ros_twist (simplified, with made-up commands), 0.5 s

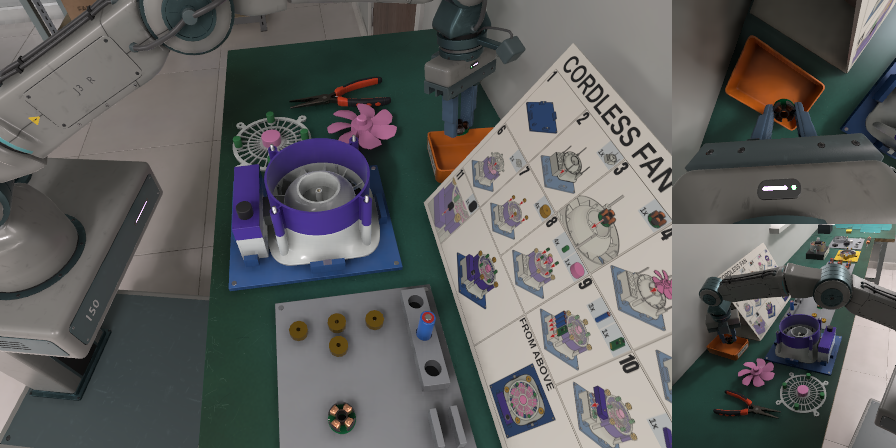R 725 258 69, 13 -13 -98, -69 -72 0, 30. Camera 605 -335 542, -10 61 -78, 99 10 -5

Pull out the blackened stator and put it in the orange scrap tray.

twist: {linear: {x: 0.002, y: 0.003, z: -0.063}, angular: {x: 0.00, y: 0.00, z: 0.00}}
gripper: {position: 0.000}
